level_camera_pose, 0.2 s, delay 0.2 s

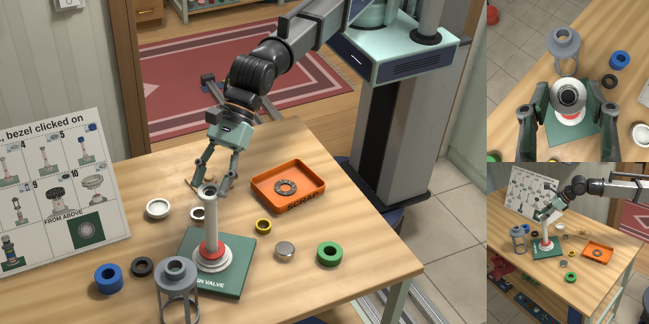R -56 787 825, -35 67 -65, -88 0 47, 45. Camera 1021, 1 66 75, 100 -1 0
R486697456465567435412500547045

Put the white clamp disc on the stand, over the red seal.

R486711456465567435412500547037
